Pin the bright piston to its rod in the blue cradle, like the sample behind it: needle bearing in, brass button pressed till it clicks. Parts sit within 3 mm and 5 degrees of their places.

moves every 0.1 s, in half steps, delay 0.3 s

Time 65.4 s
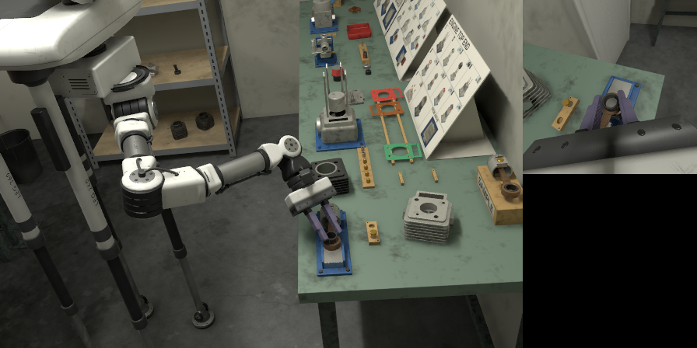C536 R511719481538565434413500450028e413666471

hold
R500500500501500502510
hold
hold
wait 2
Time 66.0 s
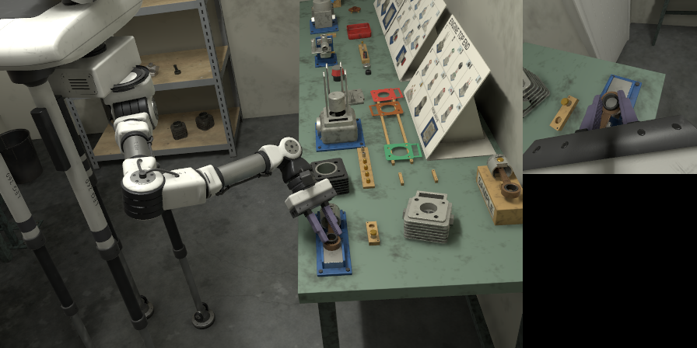C536 R511720481538565434413500450028e414666471

hold
R502490499e503488496
R505474502
R526468507502500499500
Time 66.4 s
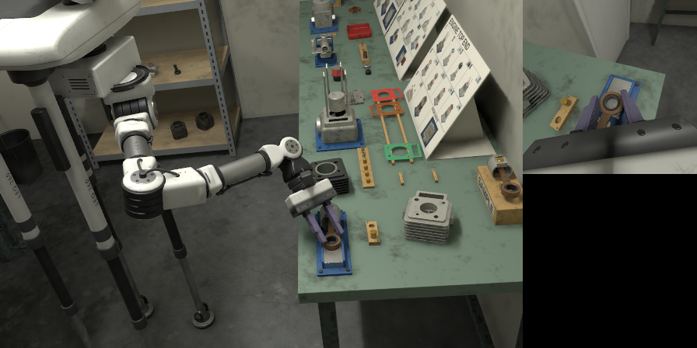C536 R511720481537565434413499450038e414666471

R558480515504500500500
R584500521505500502500
R594516525506500503500
R586522522
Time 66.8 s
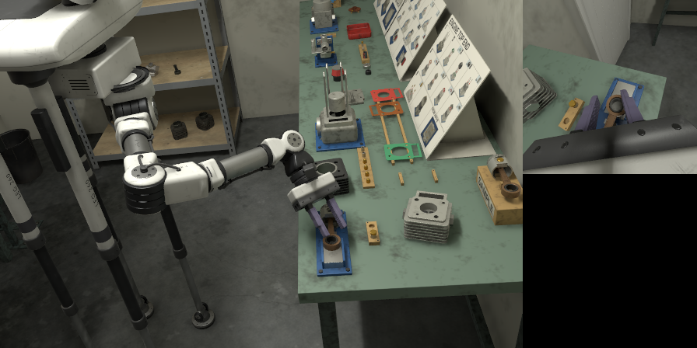C536 R515716481537566435413500450038e415664471

R568522518504500503500
R542516512
R519506506
hold
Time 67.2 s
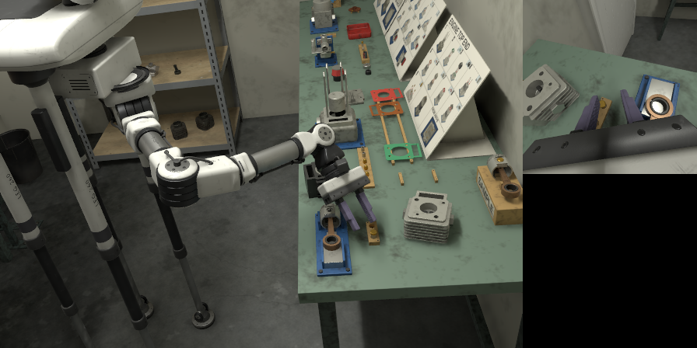C536 R533719486536569437413500451038e432666478

R500500500
hold
hold
hold
hold
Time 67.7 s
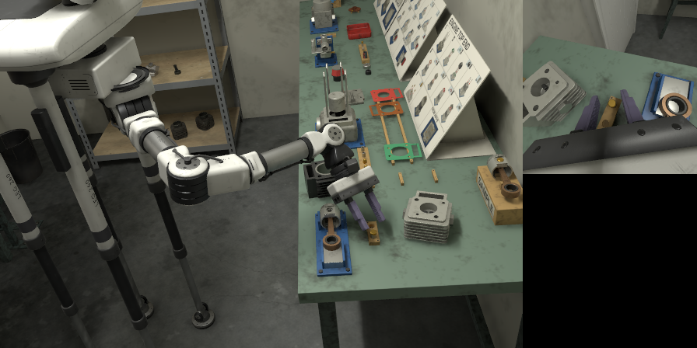C536 R536720487535570438413500451038e437668480

R500510500
R500522500
R500526500
R500520500
hold
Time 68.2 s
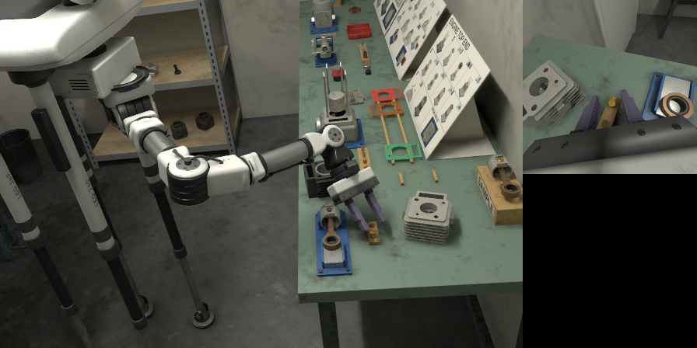C536 R536722487535570438413500450038e437668480

R500504500
hold
hold
R500500500500500500462
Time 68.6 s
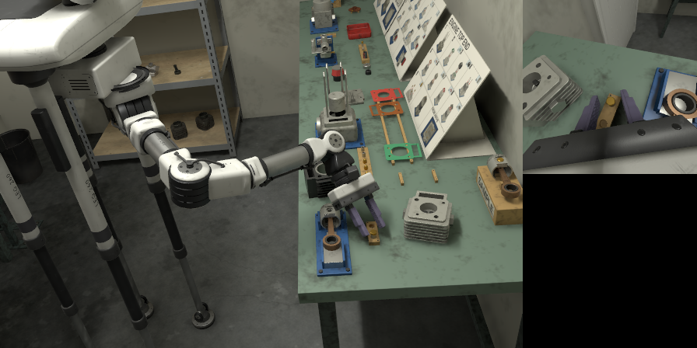C536 R536725487536570438413500450038e437670481

hold
hold
hold
hold
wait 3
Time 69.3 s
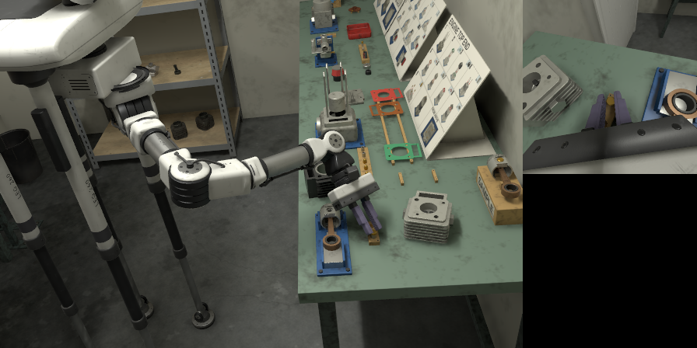C536 R537725487536570438413500450015e437670481

R500484500
R497468504
R481452515
R462448527
R442452540
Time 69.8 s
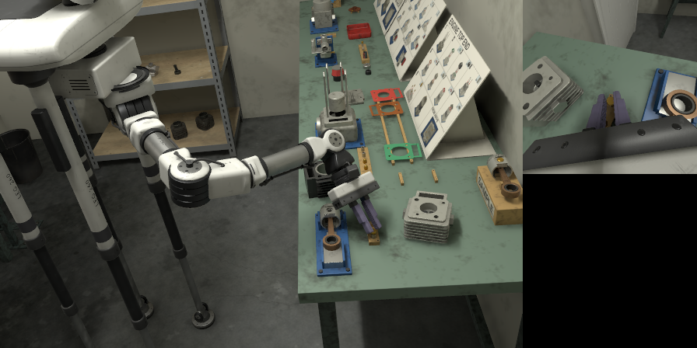C536 R537723487536569438413500450014e437670480

R427462550e472474485
R421474555e472476485
R424488554e479458491
R444508539e488468495
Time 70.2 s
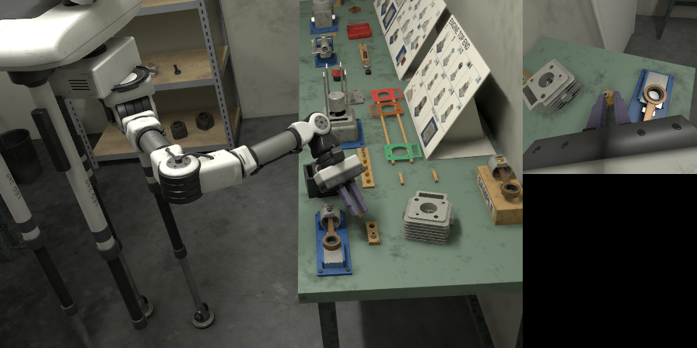C536 R527713494536569438413500450014e433665478

R465520523e494490497
R483518511
hold
hold
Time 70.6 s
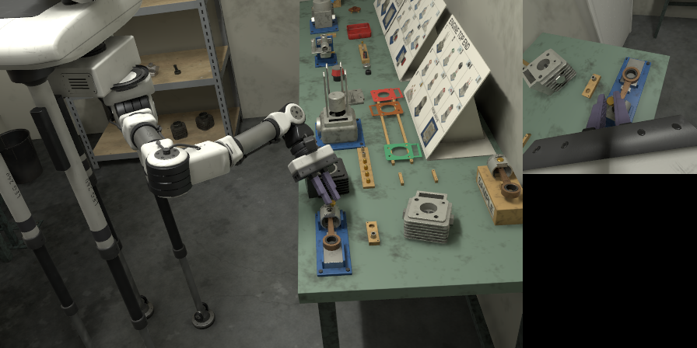C536 R514711502536569437413500450014e429658476

hold
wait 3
R500504500
R501506502503500501500
R499508503
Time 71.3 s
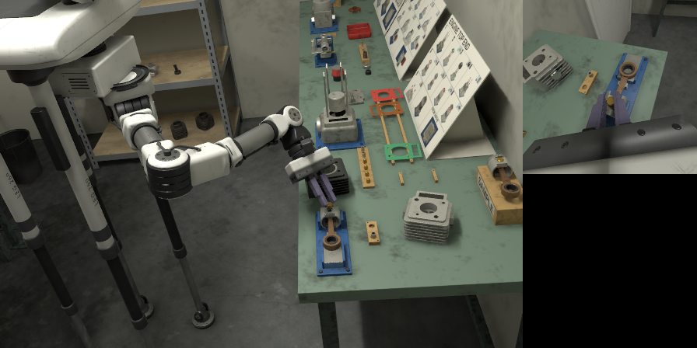C536 R512713504536570437413500450014e429659476

R498508501
R500510500
R500510500
R500508500
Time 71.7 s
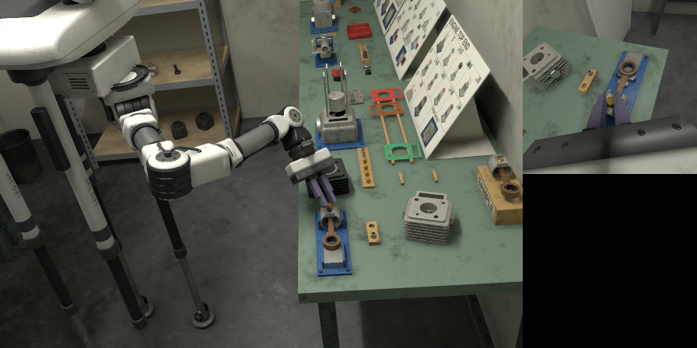C536 R512714504535570438413500450014e429660476

hold
hold
hold
R500500500501500502512
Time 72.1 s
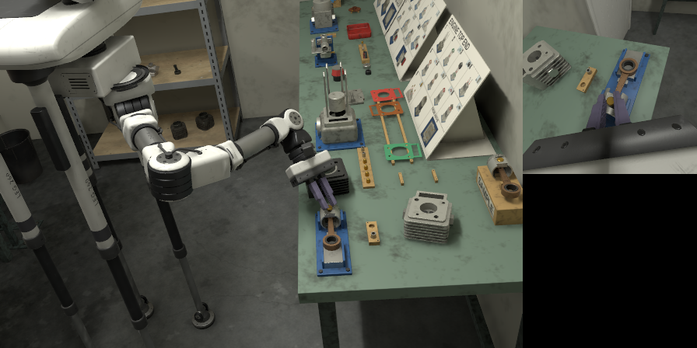C536 R512716504535570438413500450014e429660476

hold
R500500500500500500500
hold
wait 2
R502494499
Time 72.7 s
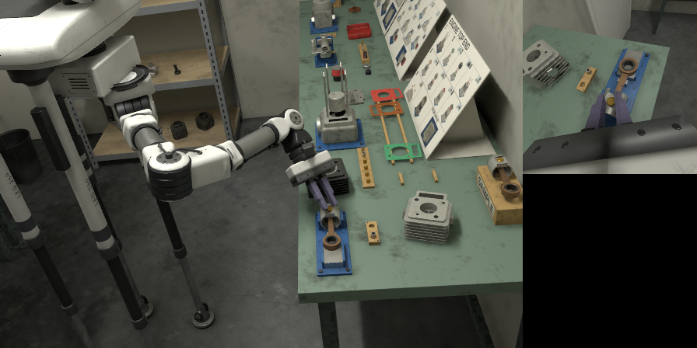C536 R512716504535571439413500450024e429661476

R501484497
R501480497
hold
R502496499
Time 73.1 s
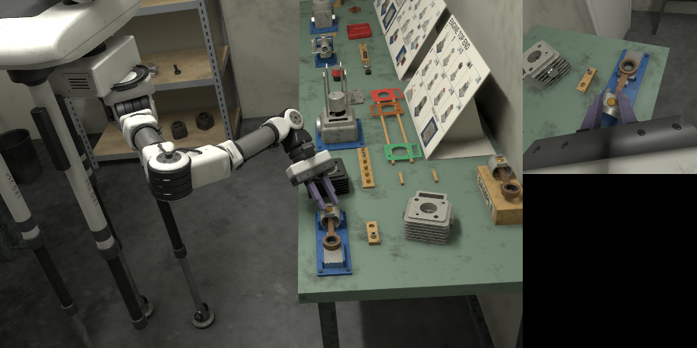C536 R512716504535571438413500450026e429660476

hold
hold
hold
hold
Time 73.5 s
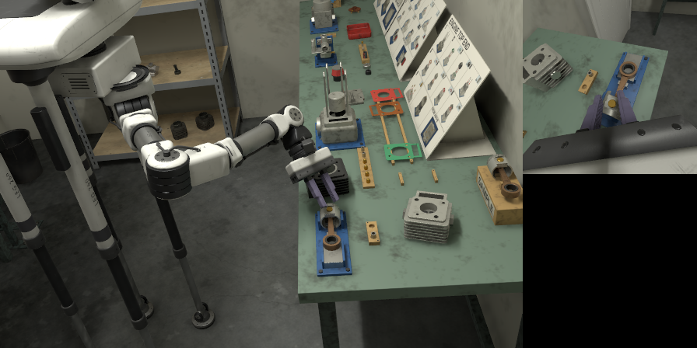C536 R512714504535571438413500450026e428659476

hold
R500500500500500500474
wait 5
R500504500
R498510501
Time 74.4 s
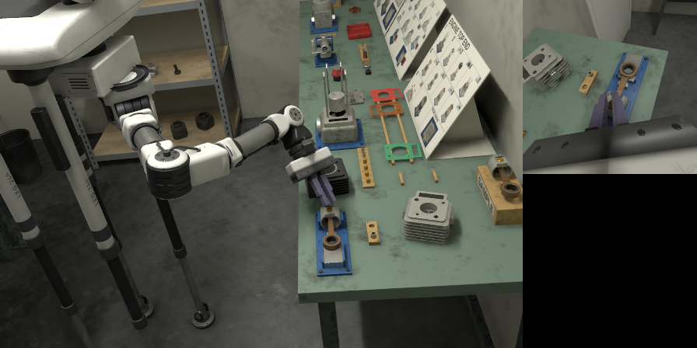C536 R512713504535571438413500450002e428659476

R498514501
R500512500
R500510500
R500508500
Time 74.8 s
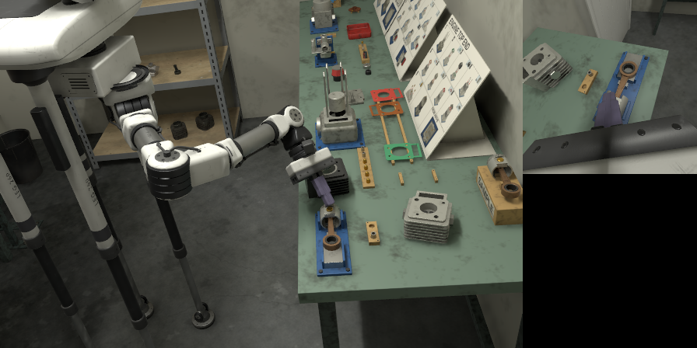C536 R512714504535571438413500450000e429660476

R500508500
R500508500
R500508500
R500508500
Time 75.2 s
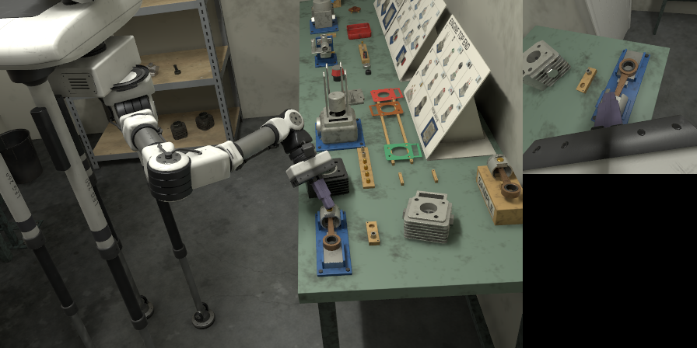C536 R512716504535571438413500450000e429661476

R500504500
R500494500
R500486500
R500480500
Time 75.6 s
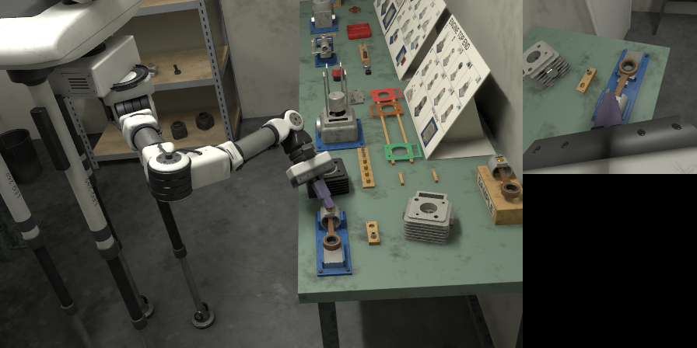C536 R512717504535570438413500450000e429661476

R498484501
R500492500
hold
hold
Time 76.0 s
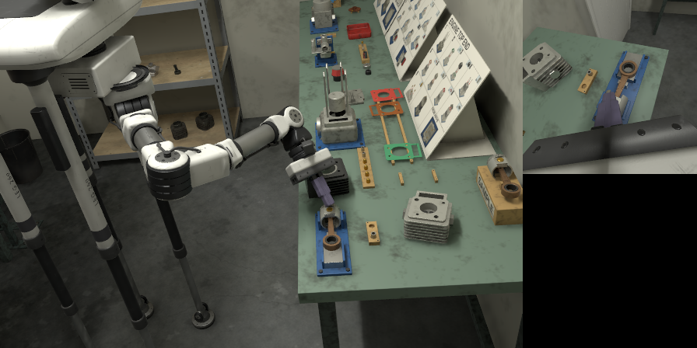C536 R512714504535571439413500450000e428660476

hold
R496474509500500500540e501472502
R491448518500500500540e504438507
R485422528500500500540e504422512
R484410533500500500540e499408516
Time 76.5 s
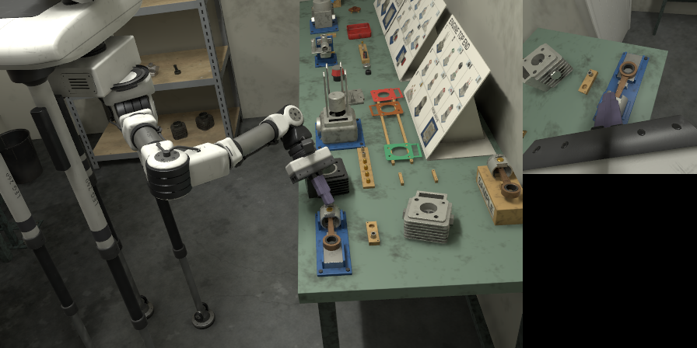C536 R512713504535571439413500450000e428659476

R482408534500500500540e499416519
R484412533500500500540e497438515
R486430525501500502526e496462509
R491452518
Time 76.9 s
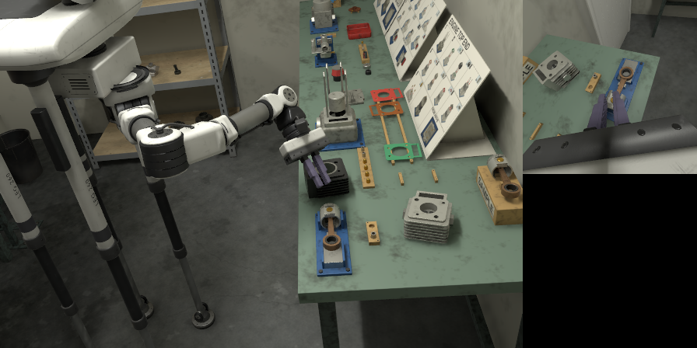C536 R509699509535570438413500450019e429644478

R496476509500500500500
hold
R499500498
hold
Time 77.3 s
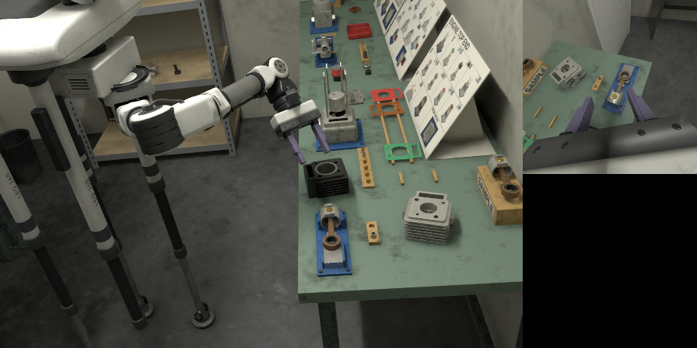C536 R506685514535571438413499450060e428634481

R500500500
hold
hold
hold
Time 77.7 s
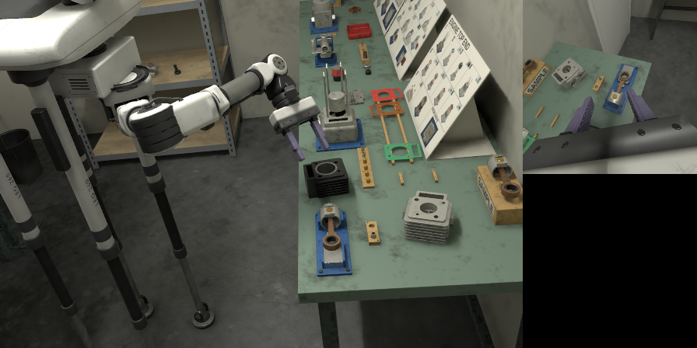C536 R506683514535570438413500450060e428634481

hold
hold
hold
hold
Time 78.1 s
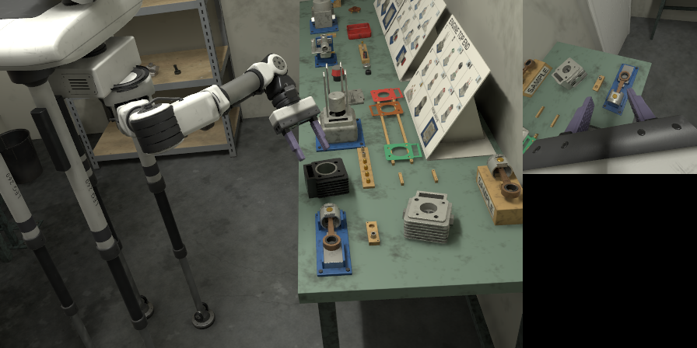C536 R506683514535570438413500450060e428634481

hold
hold
